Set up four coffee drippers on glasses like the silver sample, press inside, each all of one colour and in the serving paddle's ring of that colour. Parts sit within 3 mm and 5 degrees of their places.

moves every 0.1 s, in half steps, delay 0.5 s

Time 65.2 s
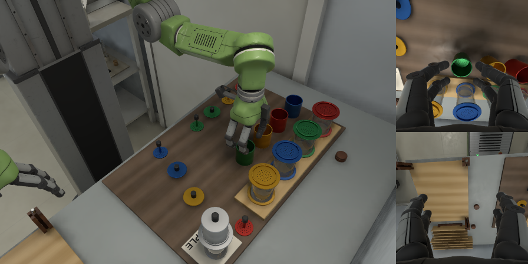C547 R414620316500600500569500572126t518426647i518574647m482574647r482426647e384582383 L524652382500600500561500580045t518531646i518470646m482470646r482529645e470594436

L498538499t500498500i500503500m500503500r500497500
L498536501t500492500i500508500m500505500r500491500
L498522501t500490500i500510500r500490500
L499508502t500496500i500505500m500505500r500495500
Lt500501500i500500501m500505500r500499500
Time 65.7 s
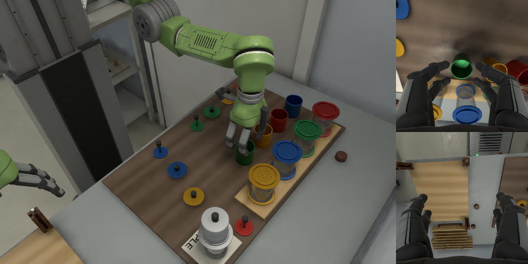C547 R414620316500600500569500572126t518426647i518574647m482574647r482426647e384582383 L524653382500600500560500580048t518532646i518468646m482469647r482532647e470594436

Li500499500m500502500
Lt500494499i500508498m500507498r500491498
L498496501t500489497i500515495m500513496r500485495
L498482501i500514496m500512496r500486496
L500460500t500490497i500515495m500514495r500485495
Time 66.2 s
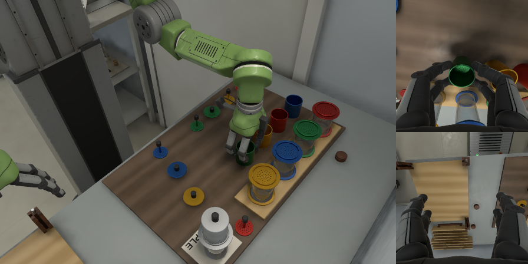C547 R414620316500600500569500572126t518426647i518574647m482574647r482426647e384582383 L524660382500600500560500580035t518525647i518474647m482473647r482525647e470595436

L501432502t500491498m500514496
L501410504i500516495m500514496r500484495
L516400504t500489496i500518494m500516495r500482494
L535404506t500487496i500520494m500518495r500480494
L567428510i500521493m500519494r500479493
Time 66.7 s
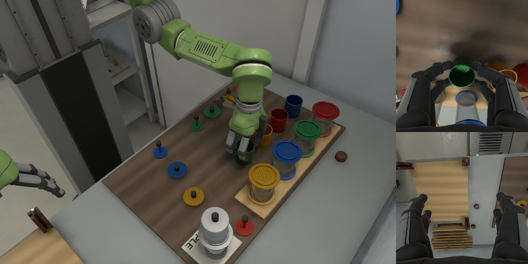C547 R414620316500600500569500572126t518426647i518574647m482574647r482426647e384582383 L524658382500600500560500580032t519524646i518476646m482475646r482524646e469595436

L593456513
L606480515
L609492516
L602498514
L587500514
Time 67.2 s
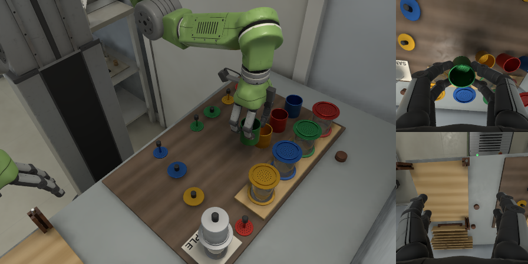C547 R414620316500600500569500572126t518426647i518574647m482574647r482426647e384582383 L528637383500600500561500580031t519523646i518476646m482476646r482523646e473590434

L562504511
L537506506
L516504504
L502500501
hold
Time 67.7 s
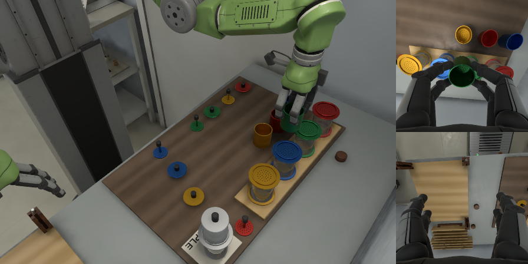C547 R414620316500600500569500572126t518426647i518574647m482574647r482426647e384582383 L554631386499600500561500580031t519523646i518476646m482476646r482523646e491582427

hold
hold
hold
hold
L498508501
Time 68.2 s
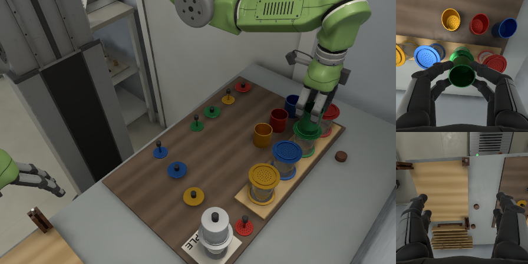C547 R414620316500600500569500572126t518426647i518574647m482574647r482426647e384582383 L564632387500600500561500580031t519523646i518476646m482476646r482523646e498579426

L498516501
L498518501
L498514501t499490497i501516495m501514496r501484495
L499510502t500497499i500505499m500505499r500495499
L498504501t500501500i500499500m500499500r500501500
L498500501t500501500i500499500m500499500r500501500
